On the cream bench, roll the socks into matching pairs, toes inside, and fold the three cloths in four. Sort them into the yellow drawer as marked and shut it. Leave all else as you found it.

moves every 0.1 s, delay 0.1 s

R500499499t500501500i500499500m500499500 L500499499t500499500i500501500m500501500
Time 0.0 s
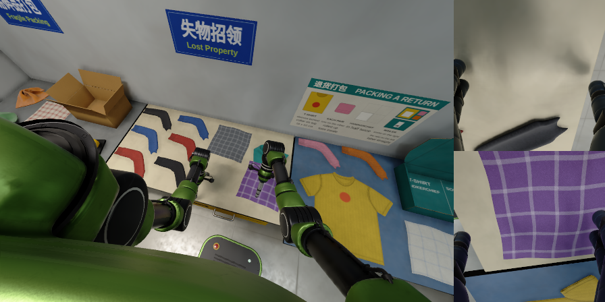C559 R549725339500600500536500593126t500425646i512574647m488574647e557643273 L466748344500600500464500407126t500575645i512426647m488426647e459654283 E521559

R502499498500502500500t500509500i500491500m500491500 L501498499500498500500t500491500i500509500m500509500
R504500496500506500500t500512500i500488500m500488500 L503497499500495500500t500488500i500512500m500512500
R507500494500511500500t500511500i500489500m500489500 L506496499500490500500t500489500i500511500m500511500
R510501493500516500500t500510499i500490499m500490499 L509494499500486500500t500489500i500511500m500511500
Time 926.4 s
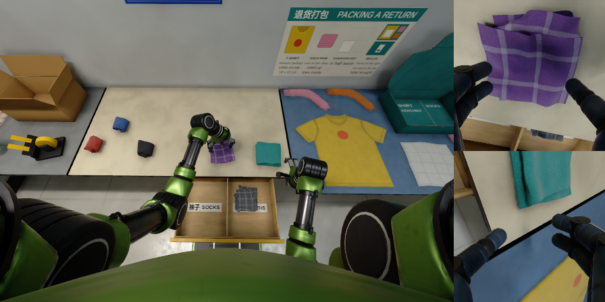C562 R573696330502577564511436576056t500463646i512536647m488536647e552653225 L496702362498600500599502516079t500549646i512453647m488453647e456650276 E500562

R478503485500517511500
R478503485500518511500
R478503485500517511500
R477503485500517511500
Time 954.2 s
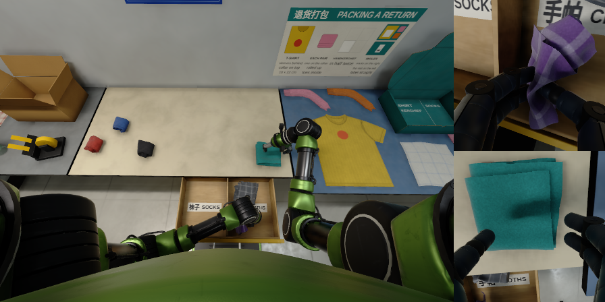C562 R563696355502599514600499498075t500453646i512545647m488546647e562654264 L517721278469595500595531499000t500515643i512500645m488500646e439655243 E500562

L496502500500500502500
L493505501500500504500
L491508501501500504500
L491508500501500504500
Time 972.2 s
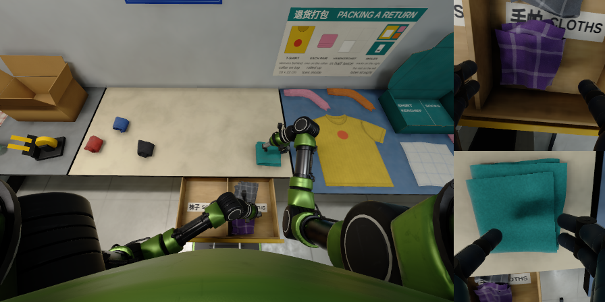C562 R562697356502599511600499498058t500462646i512537647m488538647e562653266 L522714282500600500600500500109t500564646i512437647m488438647e431653237 E500562

R497501502498499500500t500499500i500499500m500499500 L464464519501500501500
R497502502 L460472523502500501500
R497502502498500500500 L457481526503500501500
R498502502 L455488528504500502500
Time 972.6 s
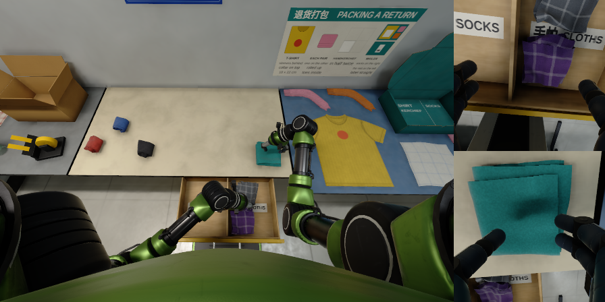C562 R561698357501600509600499499054t500464645i512535646m488536646e562653268 L510700289500600501600500500109t500564646i512437647m488437646e429652230 E500562

R498502502499500500500 L454493529504500502500
R498502502499500500500 L454494530504501502500
R497502503498500500500 L454494530504501502500
R497502502 L454494530505500502500
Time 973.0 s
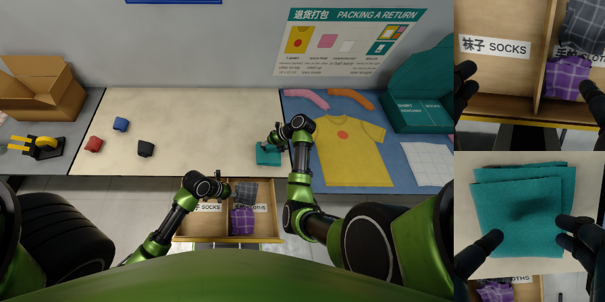C562 R560699359502600507600499499055t500463645i512535646m488536646e562652270 L494697299499600505600501500109t500564646i512437647m488437646e433651223 E500562

R497502502498499500500 L454494530505500502500
R497502502 L453494530504500502500
R497501503498500500500 L453494530504500502500
R497502502498500500500 L454494530504500502500
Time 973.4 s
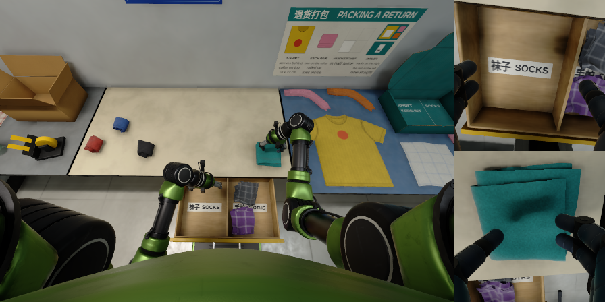C562 R559700360501600505600499499055t500463645i512535646m488536646e562652272 L478694310498599510600503500109t500564646i512437647m488437646e442652222 E500562

R498502502 L454494530504500502500
R498502502498500500500 L453494531504500502500
R498502502 L453494531504500502500
R498503502498500500500 L453495530504500502500
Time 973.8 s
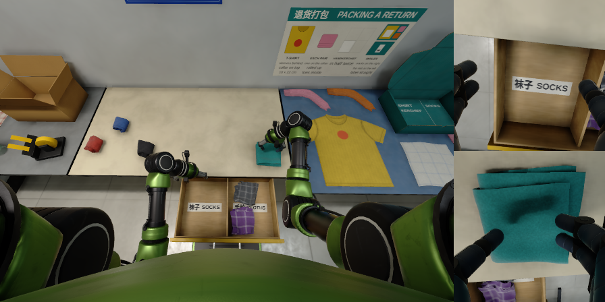C562 R558701361502600502600499499055t500463645i512535646m488536646e562651274 L462692321496599515600504499109t500564646i512437647m488437646e448653228 E500562

R498503501 L453495530504500501500
R498503501 L453496530503500501500
R498504500 L453497530
R499504500 L453498529
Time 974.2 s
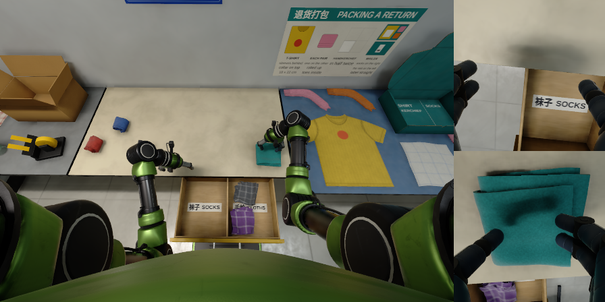C562 R558702361502600500600498499055t500463645i512535646m488536646e562651275 L445691332496598519600504500109t500564646i512437647m488437646e450655240 E500562

R499504500 L453498529501500501500
R499504500 L453498529502500501500
R499504499 L453498529
R500504499 L453498528
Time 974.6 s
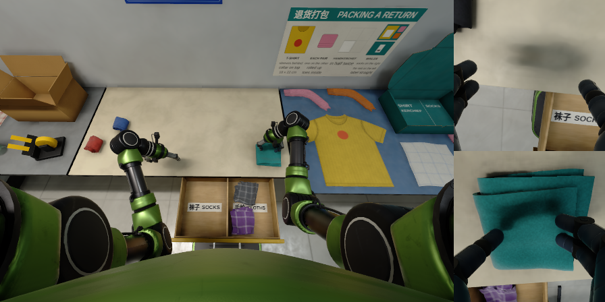C562 R558704362502600500600498499055t500463645i512535646m488536646e562651276 L429690343496598520600505499109t500564646i512437647m488437646e445655253 E500562

R500504499 L453498529501500501500
R500504499 L453497529502500501500
R500504499 L453497529
R500504499 L454498527
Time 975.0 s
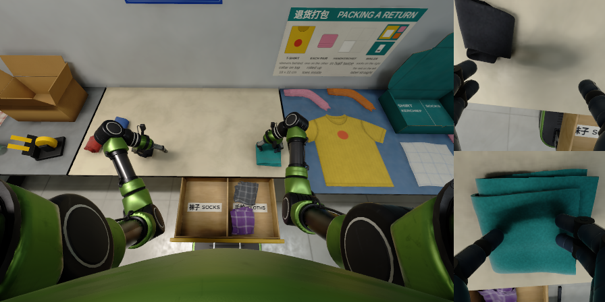C562 R557706362502600500600499499055t500463645i512535646m488536646e562651275 L412690353495597522600505499109t500564646i512437647m488437646e437653267 E500562

R501504499 L461498523501500501500
R501503499 L471498518
R501502499 L483498510
L493498504501500501500
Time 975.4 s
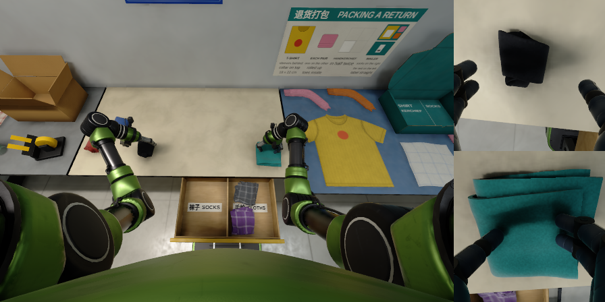C562 R558707361502600500600498499055t500463645i512535646m488536646e563651275 L398689362495597523600505499109t500564646i512437647m488437646e429648277 E500562

hold
hold
hold
hold
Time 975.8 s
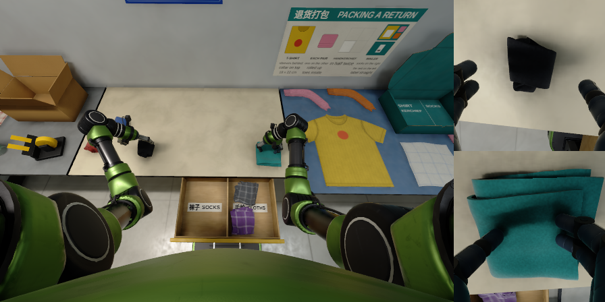C562 R558708361502600501600498499055t500463645i512535646m488536646e563651275 L396689364494597524600506499109t500564646i512437647m488437646e427647279 E500562

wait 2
L502499499
hold
R501500499
hold
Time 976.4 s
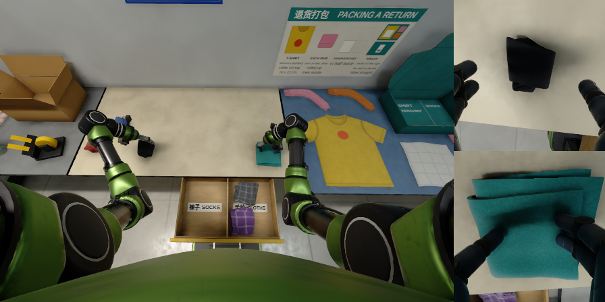C562 R558708361502600501600498499055t500463645i512535646m488536646e563651275 L396689364494597524600506499109t500564646i512437647m488437646e428647278 E500562

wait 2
R501501499
hold
R501502499
R500502499
R500502499i500501500
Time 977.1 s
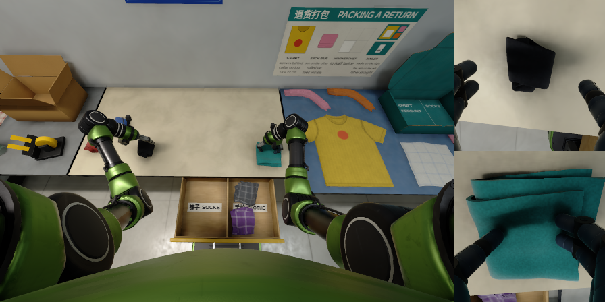C562 R558708361502600501600498499055t500463645i512535646m488536646e563651275 L396689364494597524600506499109t500564646i512437647m488437646e428647278 E500562

R500502499
R501503499
hold
Rt500499501
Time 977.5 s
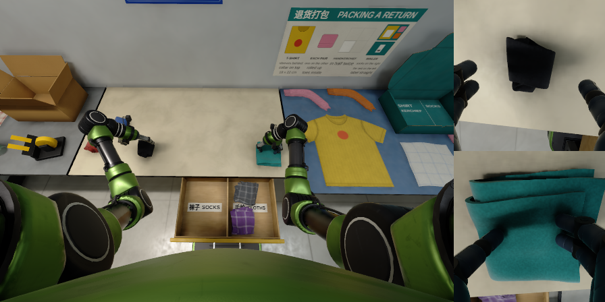C562 R558709362502600501600498499055t500463645i512535646m488536646e563651275 L396689364494597524600506499109t500564646i512437647m488437646e428647278 E500562

Rm500500501
hold
R500501499499500500500i500502501
Rm500501500
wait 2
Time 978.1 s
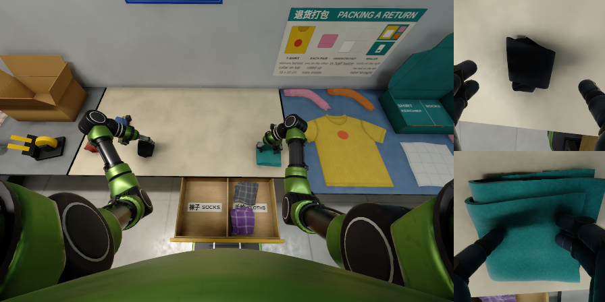C562 R558709362502600500600498499055t500463646i512536647m488535647e563650276 L396689364494597524600506499109t500564646i512437647m488437646e428647279 E500562

R500501497i500502500
R499501495
R498502491t500498500
R496502487
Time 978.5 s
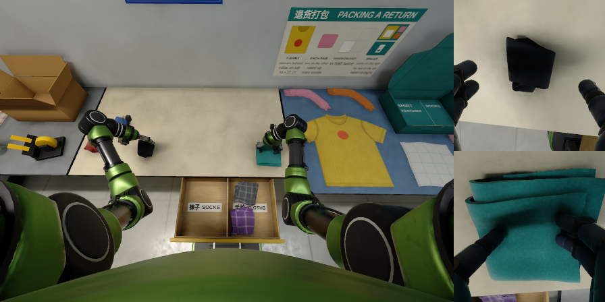C562 R558709361502600500600498499055t500464646i512536647m488536647e563651275 L396689364494597524600506499109t500564646i512437647m488437646e428647278 E500562

R495501484
R495501483m500501500
R495502483
R495502483
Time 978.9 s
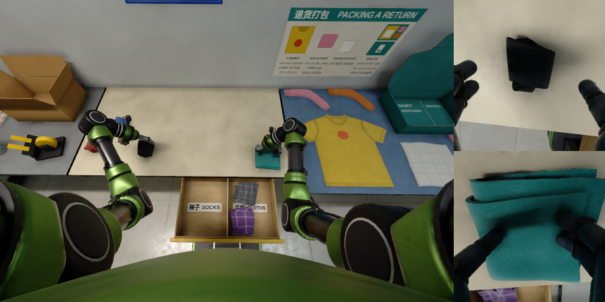C562 R556709356502600500600498499056t500463646i512536647m488536647e562652271 L396689364494597524600506499109t500564646i512437647m488437646e428647279 E500562

R494502483
R494502483t500498499
R495502483
R495502483
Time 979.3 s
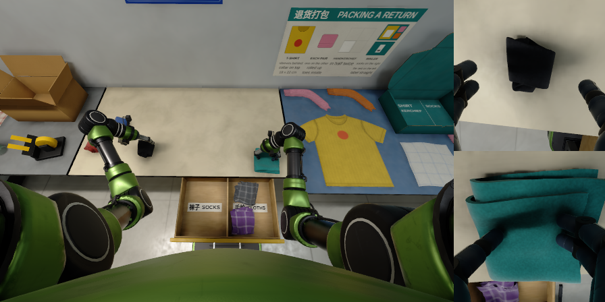C562 R554709351502600500600498499057t500463645i512537647m488536647e561653266 L396689364494597524600506499109t500564646i512437647m488437646e428647279 E500562

R495502482i500501500
R494502483i500499500
R494502483t500499501
R494502483t500500501m500499500
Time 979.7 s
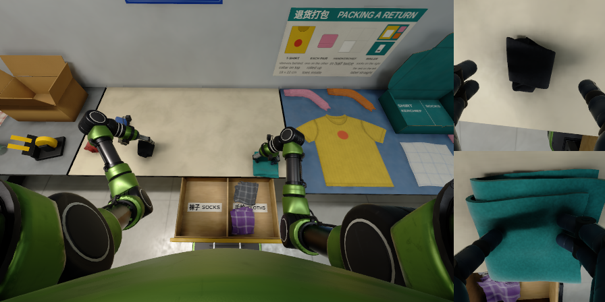C562 R552709346502600500600498499057t500462645i512537647m488537647e560654260 L396689364494597524600506499109t500564646i512437647m488437646e428647279 E500562

R495502483t500504500i500497500m500497500
R495502482t500508499i500494499m500494499
R495502483m500494499
R495502482m500495500
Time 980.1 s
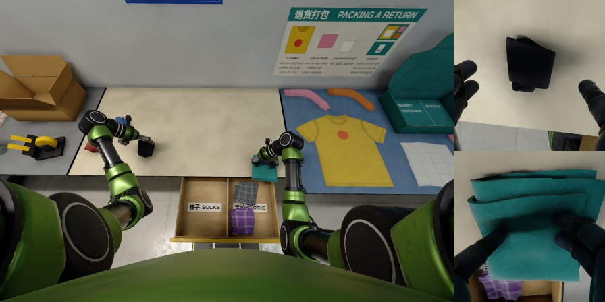C562 R550709340502600500600498499050t500467645i512534646m488534646e559655255 L396689364494597524600506499109t500564646i512437647m488437646e428647279 E500562

R495501484t500502500i500497500
R496502486
R497502491t500500501
Ri500499501
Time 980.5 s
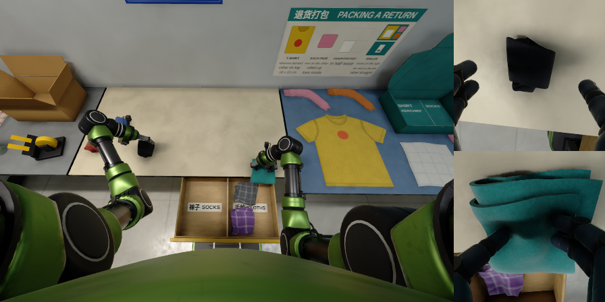C562 R548710336502600500600498499044t500470644i512531646m488530646e559655250 L396689364494597524600506499109t500564646i512437647m488437646e428647279 E500562

Rt500499501
hold
hold
R500496498
R500489497500499500500t500496500i500503500m500502500
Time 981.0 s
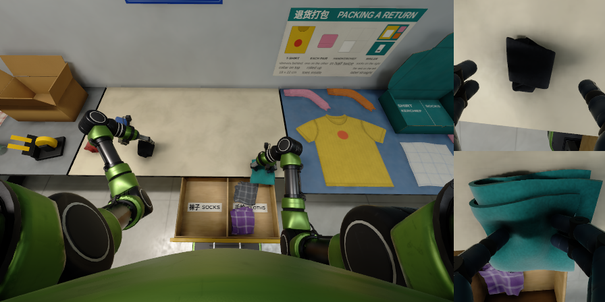C562 R548709335502600500600498499044t500469645i512530646m488530646e559655249 L396689364494597524600506499109t500564646i512437647m488437646e428647279 E500562

R500482495501498499500t500494500i500505500m500505500
R500478494503497498500t500493500i500506500m500507500
R500481491505492495500
R500487489508488492500
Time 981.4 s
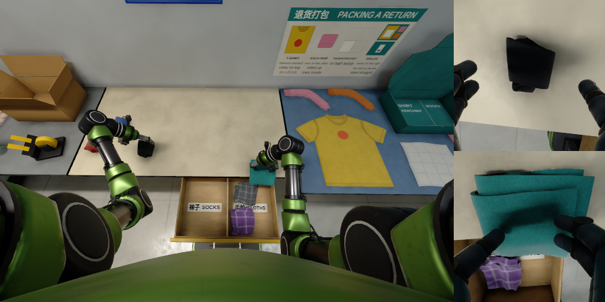C562 R548703334504600502600496502054t500463645i512535646m488535646e559655247 L396689364494597524600506499109t500564646i512437647m488437646e428647279 E500562

R500493487510485490500
R500495485511484490500
R500497484511484490500
R500497484510484489500
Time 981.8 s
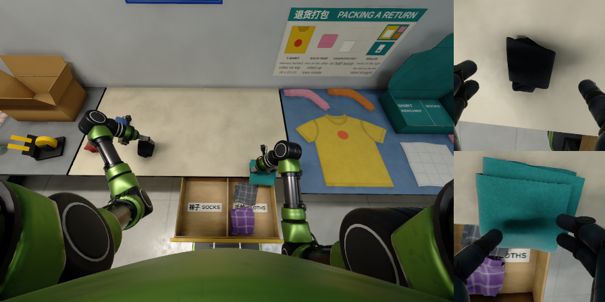C562 R548701330514598515597484519058t500462645i512536646m488537646e559655240 L396689364494597524600506499109t500564646i512437647m488437646e428647279 E500562

R499498484510484489500
R500498484511484489500
R500498484511484490500
R500498484511484490500
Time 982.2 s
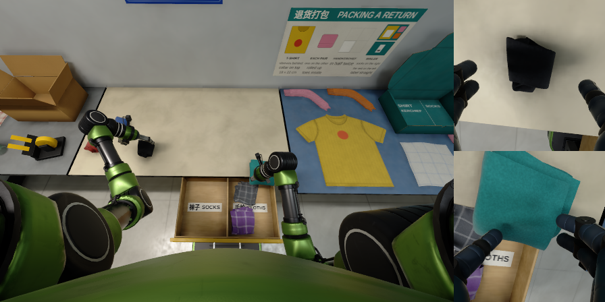C562 R548700325522592531588468534058t500462645i512536646m488537646e560654230 L396689364494597524600506499109t500564646i512437647m488437646e428647279 E500562

R500499485511484489500
R500500485511483489500
R501502486511484489500
R501503487511484490500
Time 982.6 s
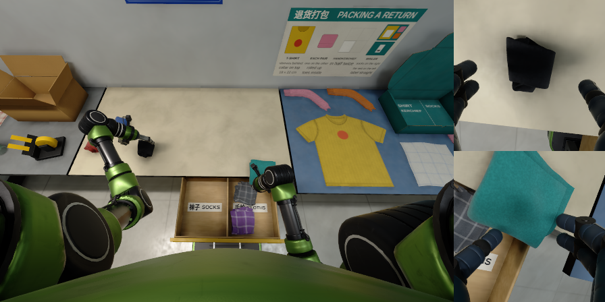C562 R547700320526584548575451545058t500462645i512536646m488537646e564651219 L396689364494597524600506499109t500564646i512437647m488437646e428647279 E500562

R501505488511484490500
R500506488511484489500
R500507488511484489500
R500508488511483489500
